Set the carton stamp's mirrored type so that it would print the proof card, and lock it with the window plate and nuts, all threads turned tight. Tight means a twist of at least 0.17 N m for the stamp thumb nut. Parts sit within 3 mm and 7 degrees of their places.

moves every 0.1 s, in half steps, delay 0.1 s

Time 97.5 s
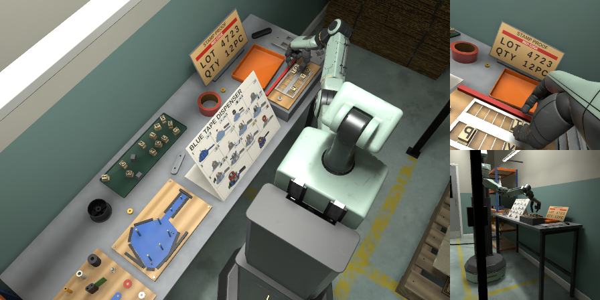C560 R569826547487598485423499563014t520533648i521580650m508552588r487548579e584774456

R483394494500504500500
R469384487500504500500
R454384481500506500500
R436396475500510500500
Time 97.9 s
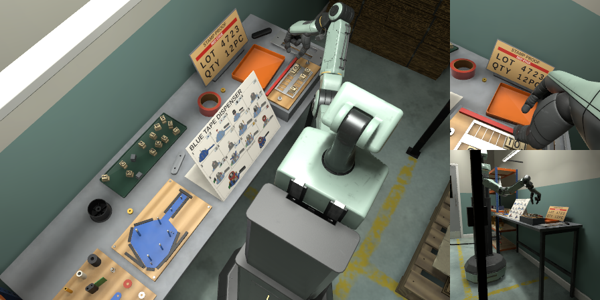C560 R565804545487598486424499565014t520533648i521580650m508552589r487548579e582774457

R425410470500512500500
R407426462500514498500
R396442457500516498500
R386462454500516498500
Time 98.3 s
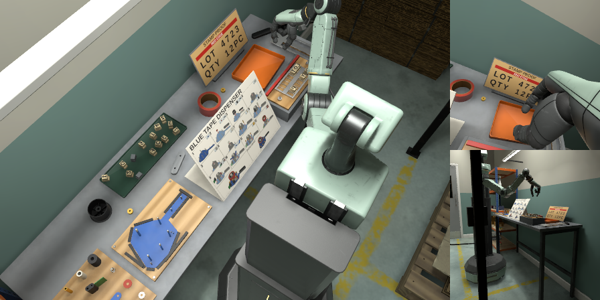C560 R546782537487599490432499573014t520533648i521580650m508552589r487548579e573778456

R382474454500518498500
R380488451500518498500
R380498451500518498500
R383506450500520498500
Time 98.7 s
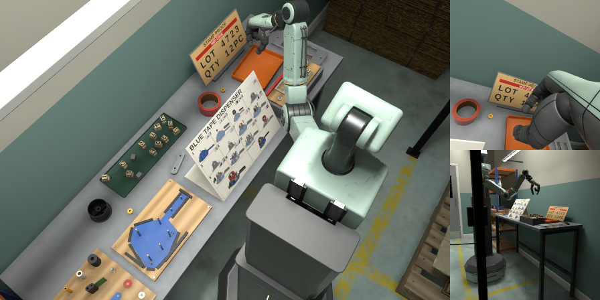C560 R520778527487599493443499582014t520533648i521580650m508552589r487548579e557785452

R383508448502520496500
R383510446502518496500
R385508442500518496500
R388510440500518496500
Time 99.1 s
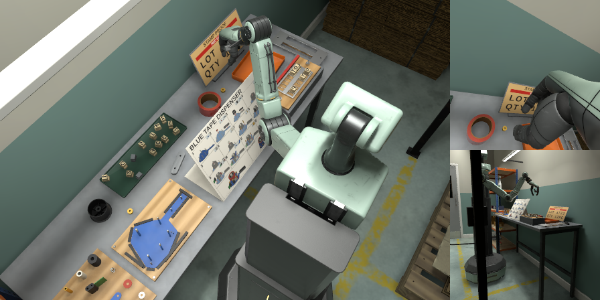C560 R494780515489599496457499590014t520533648i521580650m508552589r487548579e538791444

R388510438502518496500
R390510436502518496500
R390508434502520496500
R390508432500520496500
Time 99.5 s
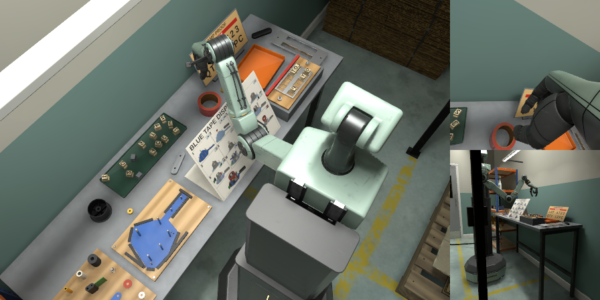C560 R470782501491600499471498596014t520533648i521580650m508552589r487548579e520794433

R392510433500518496500
R393510431502518496500
R395510429502520496500
R395510427500520496500
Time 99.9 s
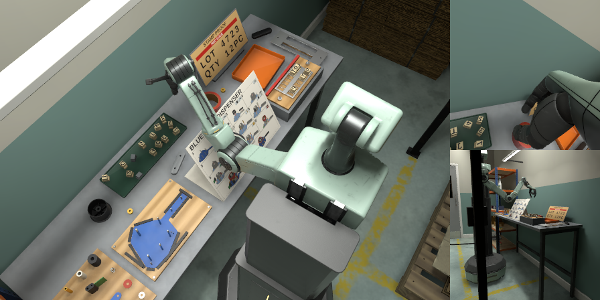C560 R446784485494600501486498599014t520533648i521580650m508552589r487548579e503793421

R395510427500518496500
R397522427500518496500
R403534430500518498500
R410556436500516498500
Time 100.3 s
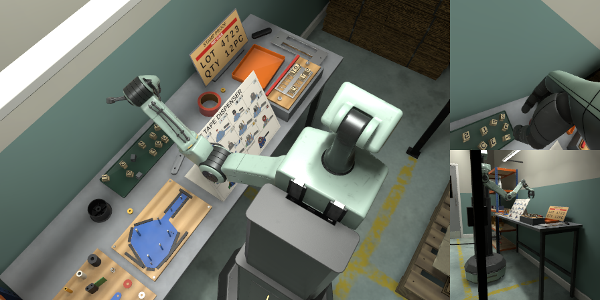C560 R423788469498600502501498600014t520533648i521580650m508552589r487548579e489787408

R419576443500514498500
R435594453500512498500
R448606462500508500500
R462616474500506500500
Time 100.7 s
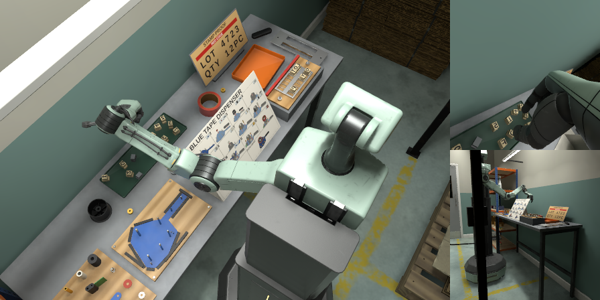C560 R408803458500600502510498599014t520533648i521580650m508552589r487548579e481783398

R476622483500504502500
R485620488500502502500
R491612493500502502500
R496590498
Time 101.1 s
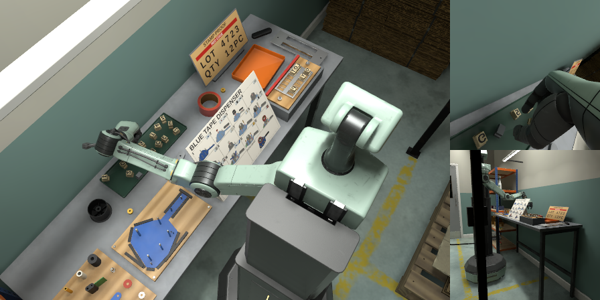C560 R401832453501600502514498599014t520533648i521580650m508552589r487548579e481785394

R500564500
R502534502
hold
R502500500
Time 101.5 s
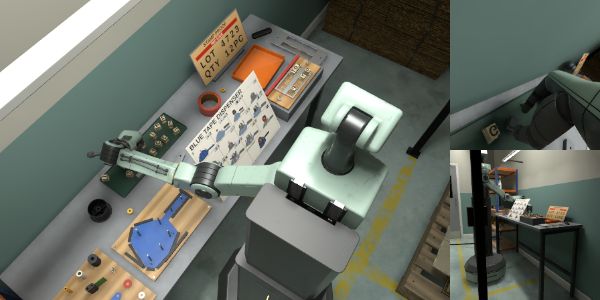C560 R401844453501600502515498599014t520533648i521580650m508552589r487548579e482786393

R502500500
Rt500501500
R502500498500502500500t499500500
R504500496t500504499i500497499
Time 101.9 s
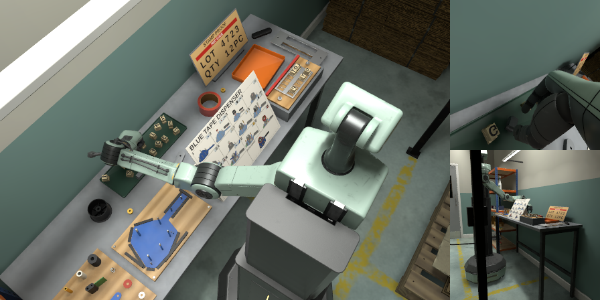C560 R401844453500600502515498599014t520533648i521580650m508552589r487548579e482786393

Rt500501500i499500500
Rt500501501i500498501
Rt500502500i500498500
Rt500499500i500499500
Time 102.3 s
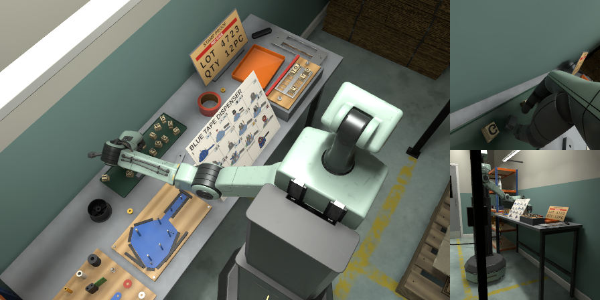C560 R401844452500600502516498599012t519534649i520580650m508552589r487548579e482787393

Rt500500499i500499500
R498506500t500499500
R494516499
R494520499
R496520500502500500500
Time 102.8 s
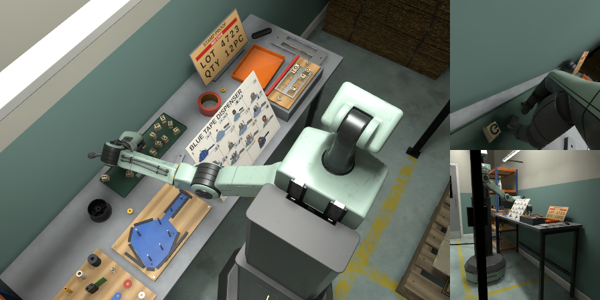C560 R401845452500600502516498599011t519535648i521578650m508552589r487548579e482786393

R498520500
R500516500i500499500
R500512500t500504500i501495500
R500510500
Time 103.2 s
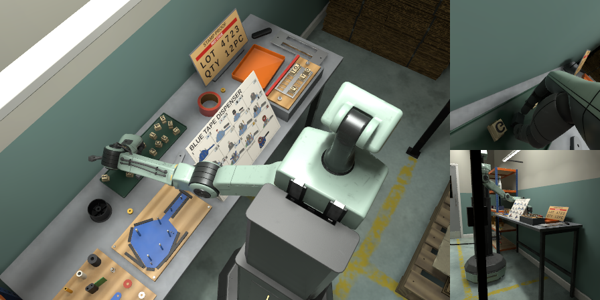C560 R400850452501600503516497599011t519534648i521577650m508552589r487548579e481784393

Rt500504500i501495500
Rt500502499i500496499
Rt501507498i501492497m500500497r500501497
Rt501512497i501488496m500500496r500500496
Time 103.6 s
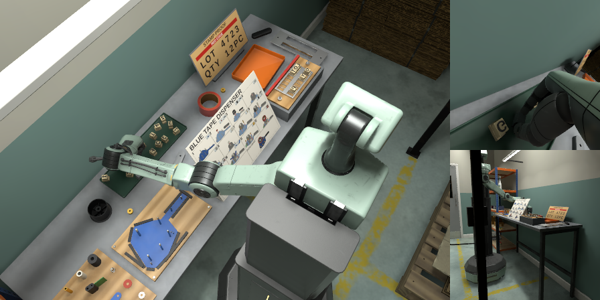C560 R400852452500600503516497599008t519536648i521574650m508552589r487548579e480784393

R500498500t501512497m500500496
R500480500t501513497i502489497m500500496r500500497
R500462498m500500496r500500497
R499458486m500500496r500500497
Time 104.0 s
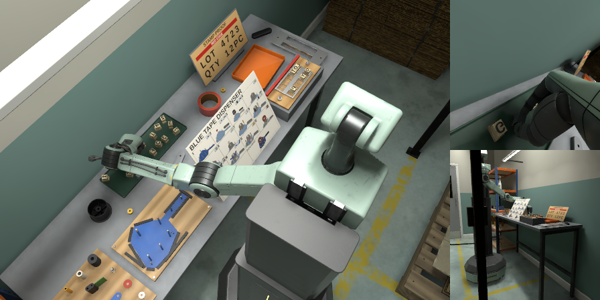C560 R400849452500600503516497599006t519538648i521573650m508552583r487549574e481785393

R495466467i502488496m500500496r500501497
R489476434t502511497m500500496r500501497
R484484406502500498500
R483494392502502498500m500501497r500501497
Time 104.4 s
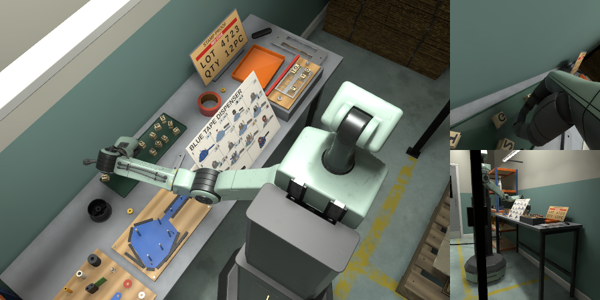C560 R398842442500600503516497599006t520538648i522573650m508553578r487549570e481787389

R483502394502502498500
R486516420
R493528453r500502499
R498538480
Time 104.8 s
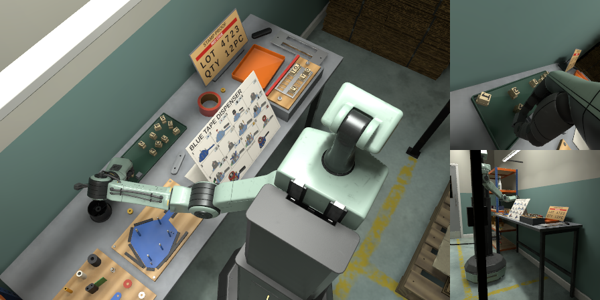C560 R395843423501600505516495599007t520537648i522573650m509553576r487550568e480788378

R499540494
R500526500
R500508500
hold
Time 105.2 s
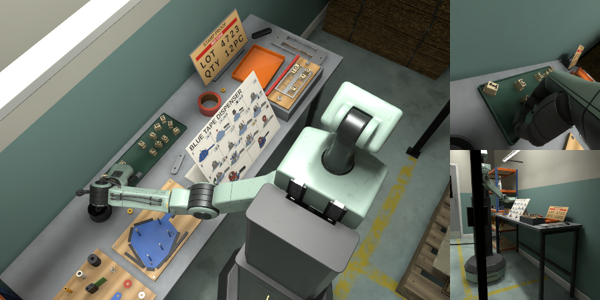C560 R395850421501600505516495599007t520537648i522573650m509553576r487552567e479787376

hold
R502502500
R502506498
R502506498502502502500
R502504500t501509498i501491498
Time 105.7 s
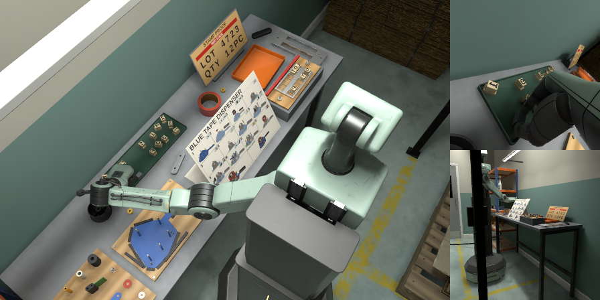C560 R395851420501600504516495599007t520537648i522573650m509553576r487552567e479788376

R502502500500500500500t500503499i500497499
Rt500499500i500500499
Ri500500499
Rt500499500i500501500
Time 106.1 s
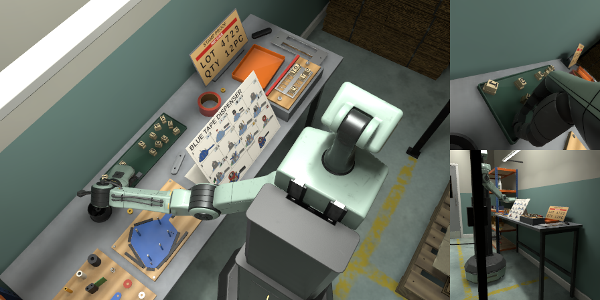C560 R396852420500600505517495598008t520537648i521574650m509553576r487552567e480788376

R500494500
R500486500
R500476500
R500474500500498500500t500498500i500501500
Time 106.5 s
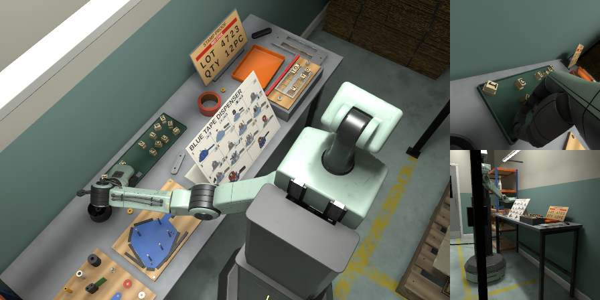C560 R395850420500600505517495598010t520535649i521576650m509553576r487552567e480788376

R500482500500484500500t500497500i500502500
R500492500500470500500i500503500m500500501r500499501
R502496502500454500500t500499500i499502500m500499507r500498506
R500492502500444500500i499502500m500498509r500497508
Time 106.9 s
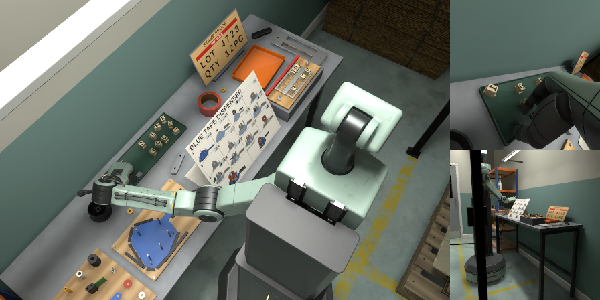C560 R395846420500600505505495600014t519533649i521578650m508553576r487552568e484794376

R502492502500438500500m500498506r500497508
R500492504498432500500m500499504r500499506
R500494504498430500500
R500494504498430500500m499500503r500500502
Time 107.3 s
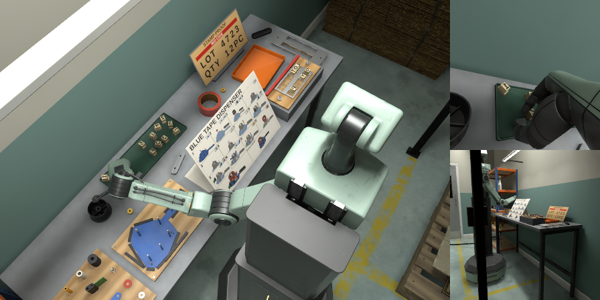C560 R395845421499600504459496591014t519533649i520580650m509551585r487548577e495806378

R500494502498432500500
R498492502498434502500m500501502
R498492502498434502500m500501502
R500496504498438500500
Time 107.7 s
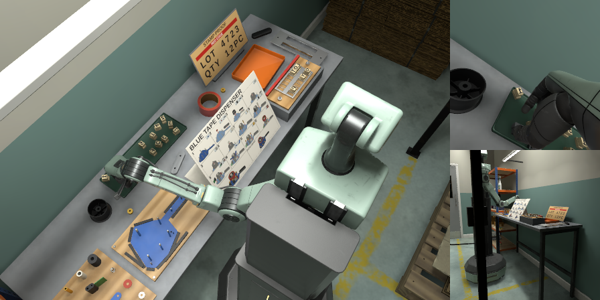C560 R395843421498600502419497558014t519533649i520580650m508551588r487548579e503811383

R500498504498444500500m500501501
R498506502498460500500m500501501
R498512500498478500500
R500510500498490500500
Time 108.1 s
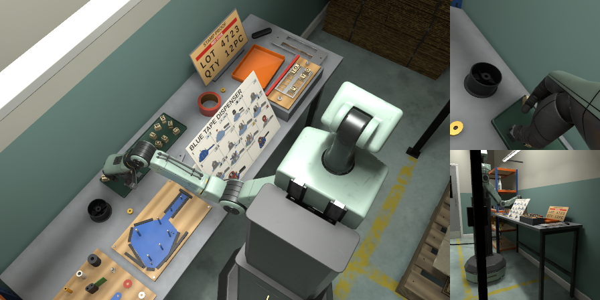C560 R395842422497600502403497523014t519533649i520580650m508552589r487548579e503810389

hold
hold
hold
R500476500
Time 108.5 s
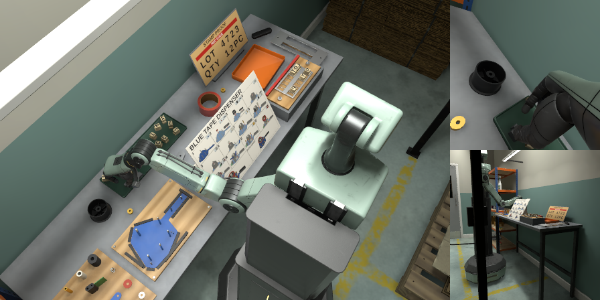C560 R394844422498600501401498516015t519533649i520580650m508552590r487548579e503810390

R500454500
R500446500
R502456498
R500472500
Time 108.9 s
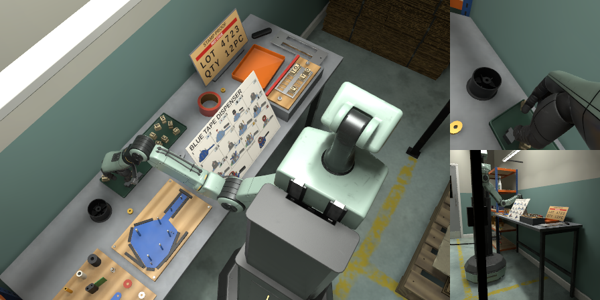C560 R394836422497600501401497516015t519533649i520580650m508552590r487548579e502808391

hold
R500500500
hold
R502500500500502500500
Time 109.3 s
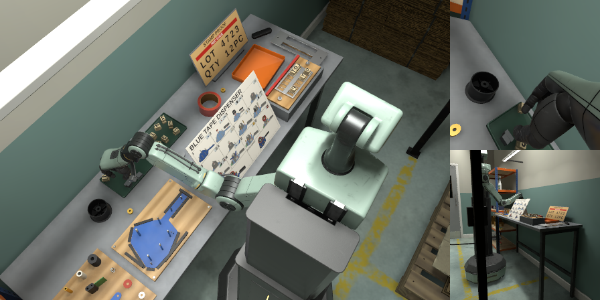C560 R394833422498600501401497516015t519533649i520580650m508552590r487548579e501807391

R502502500498514500500
R504506498496530502500
R506508499496546502500
R508508501494558501500
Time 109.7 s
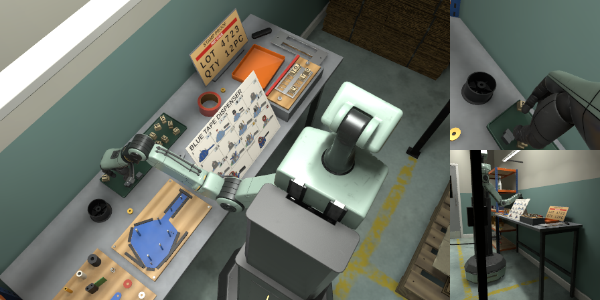C560 R395833422498600499403498524015t519533649i520580650m508552590r487548579e502808390

R508510501494566503500
R508510499493570505500
R510510499495572506500
R510512499495572506500
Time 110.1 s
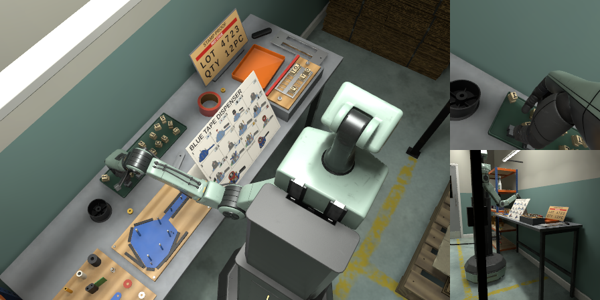C560 R397836422493600495428498570015t519533649i520580650m508552590r487548579e502811384

R510512499497570506500
R510510497497570506500
R508510497499572508500
R508512497499572508500
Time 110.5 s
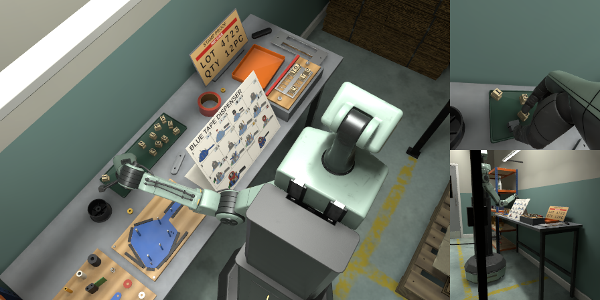C560 R399838422485599497475499597015t519533649i520580650m508552590r487548579e499809379

R508510497499570506500
R510510497501570506500
R508510497503564506500
R506512499504554504500
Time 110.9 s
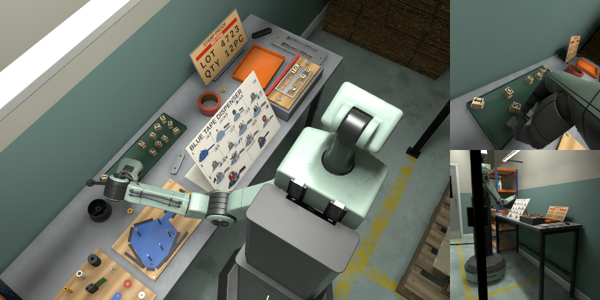C560 R400841421480598507529500596014t519533649i520580650m508552590r487548579e491802376

R504514498502536502500
R504516498500518500500
R502512498500508500500
hold
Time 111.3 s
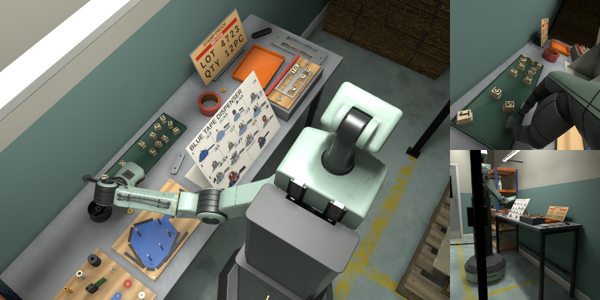C560 R401844422480597514556499583014t519533649i520580650m508552590r487548579e485795375

hold
hold
R496508504498500500500
R493516505
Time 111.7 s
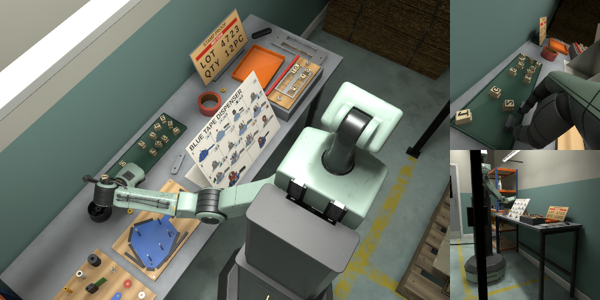C560 R402844421480597515557499582014t519533649i520580650m508552590r487548579e484795375

R493520505
R494520501
R496518500498500500500
R500516500t500501500i500499500
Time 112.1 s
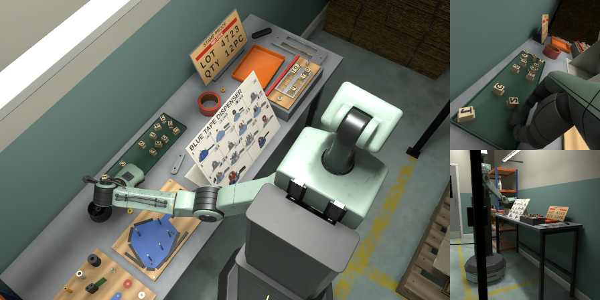C560 R400849422481597514557499582014t519533649i520580650m508552590r487548579e482792376

R502512500500500500500t500505500i500495500
R500508500
R498504500t500504500i501495500
Rt500501500i500498500
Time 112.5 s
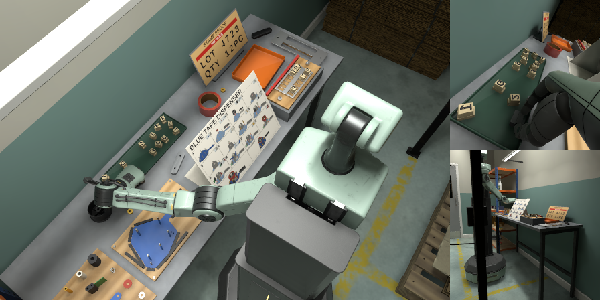C560 R400852422481597513557500582009t519536649i521576650m508552590r487548579e482792376

Rt500503499i500495499m500500499
Rt501508497i501491497m500500496r500500497
R502496500t501512496i502488496r500500496
R502474500m500500496
R504452502t501512497m500500496r500500497
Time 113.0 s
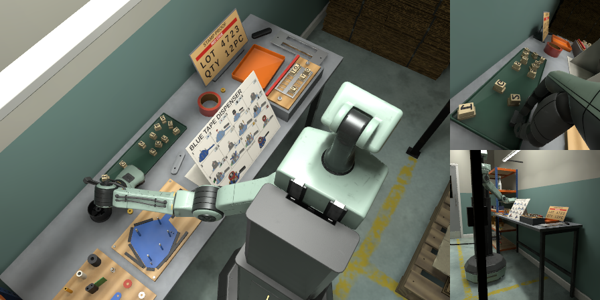C560 R400852422481597513557500582007t520537648i521574650m508553587r487548577e482792376

R515440514500496500500m500500496r500500497
R532438525502494500500m500500496r500500497
R542444537502492500500m500500496r500501497
R554452546502490498500m500500496r500501497
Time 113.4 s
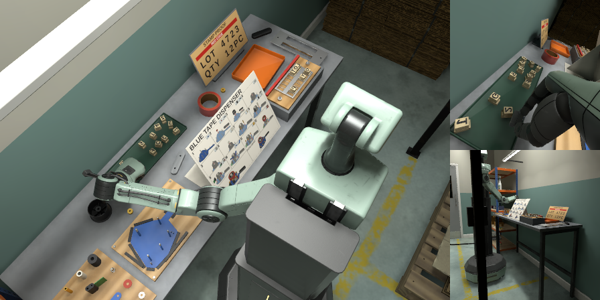C560 R403839425480597514555500584006t519538648i521573650m508553581r487548573e486796377

R559456550502488498500
R566458557502486500500m500501497r500501497
R576458566502484500500
R585458573504484500500
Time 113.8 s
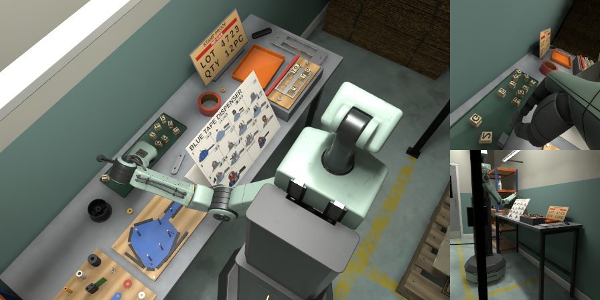C560 R416829436478597513546499589006t519538648i521573650m508553577r487550569e496806382

R592458578504482500500r499502499
R594458580504482500500
R594458580504482500500
R594458580504482500500
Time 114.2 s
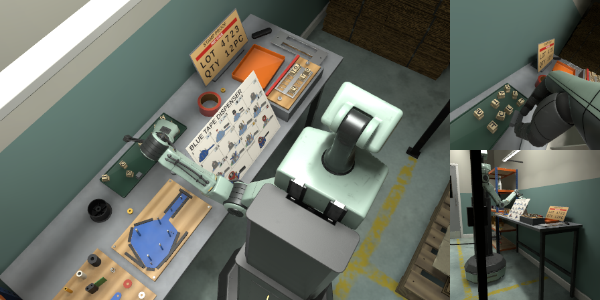C560 R435819453476596511534497594007t519538648i521573650m508554576r486552567e508814389

R594458582504482498500
R594458582502482498500
R592458582502484500500
R592458582504484500500
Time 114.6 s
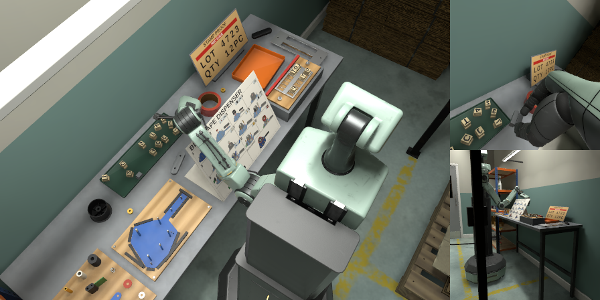C560 R456809471474596509519496598007t519538648i521573650m508554576r486552567e519816399

R592458582504484500500
R592458582502484500500
R592458582502484500500
R594458580504484500500
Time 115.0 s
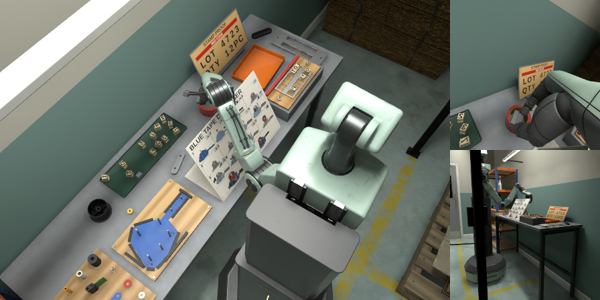C560 R476800490473596508507494600007t519538648i521573650m508554576r486552567e527815412

R596456578504484500500
R597456574502482498500
R601456571500478498500
R606458565500476500500
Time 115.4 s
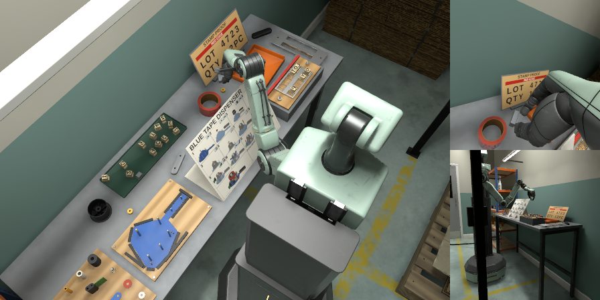C560 R497791507472596505493492599007t519538648i521573650m508554576r486552567e538808427

R608458560500474500500
R611456554500472500500t502512497
R614454548498470498500
R616456542498466498500
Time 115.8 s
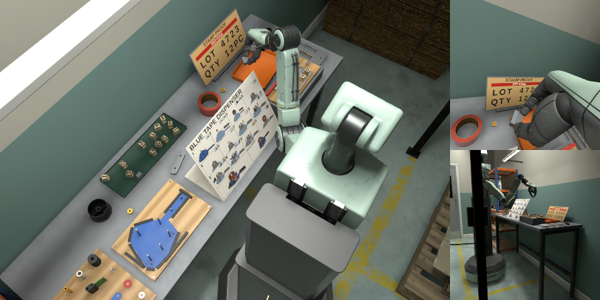C560 R520781521472596499472493596007t519538648i521573650m508554576r486552567e555798442

R617458534498464498500
R617466530498464496500
R616486528498464496500
R610516526496466496500
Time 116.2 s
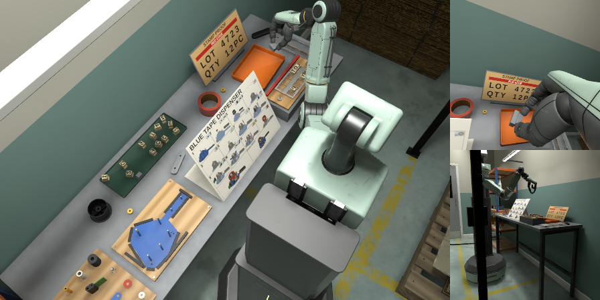C560 R547772529477597490447496585007t520538648i521573650m508554576r486552567e573782454

R596554522498470496500
R577586518500476496500
R557610514500482498500
R539620508500488498500
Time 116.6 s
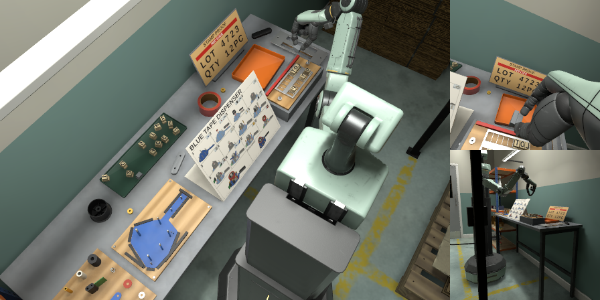C560 R568783534482597483428499570007t520538648i521573650m508554576r486552567e586775455

R526626505500494496500
R514628503500496496500
R508622501502498498500
R504610500
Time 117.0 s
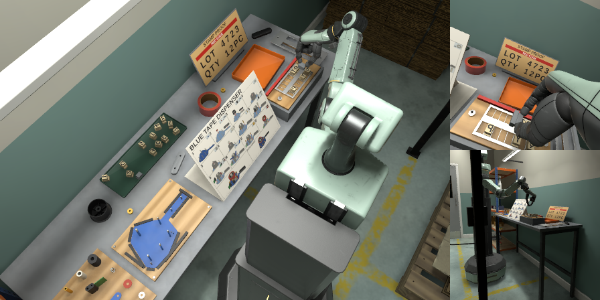C560 R575811535484597481423500564007t520538648i521573650m508554576r486552567e588781451

R500584500
R500552500
R500524500
R500506500
